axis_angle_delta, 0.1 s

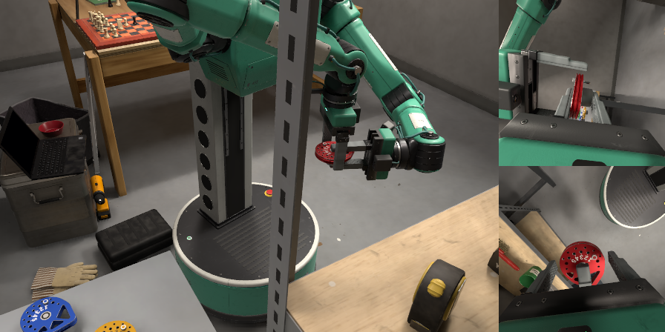R 481 -152 128, 1 0 -100, -82 58 -1, 93. L 486 -145 116, -61 -79 -1, 1 0 -100, 32. Camera 980 -821 666, -62 53 -58, 65 76 0

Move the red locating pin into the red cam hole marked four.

right position: -0.1 0.0 0.4; rotation: 0.72 -0.03 -0.69 0.1
left position: 0.0 0.0 0.0; rotation: -0.07 0.93 -0.35 0.2; gripper: 0.0
